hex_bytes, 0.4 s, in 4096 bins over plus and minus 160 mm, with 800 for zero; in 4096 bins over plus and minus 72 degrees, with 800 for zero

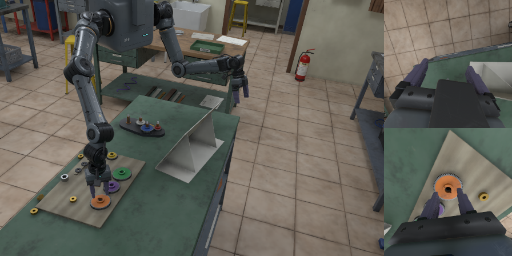R -303 959 960, 0 100 0, -91 0 -42, 43. L 350 804 1609, 27 94 -21, -61 0 -79, 94. Base. Camera 1031, 4 54 84, 100 -8 0

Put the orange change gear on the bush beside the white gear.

7FB7FA8248008008008A1800800800800800800000800800800
